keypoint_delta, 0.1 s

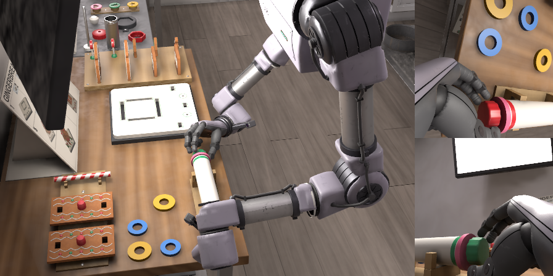R -19 1011 1240, -26 34 -90, -65 -75 -10, 43, tips 14 18 124, 23 75 125, 5 76 125, -11 40 65, -27 37 59. L 19 1011 953, 30 24 92, 47 -88 8, 43, tips 15 -18 124, 23 -76 126, 5 -76 125, -11 -40 66, -27 -38 59. Base. Camera 1926, 0 61 79, 100 0 0

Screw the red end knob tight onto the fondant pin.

R503501501496495497504500498t500500500i500500500r500500501l500500501 L501501502500502498506495499t500500500i500500500m500500500r500500500l500500500 B500500500
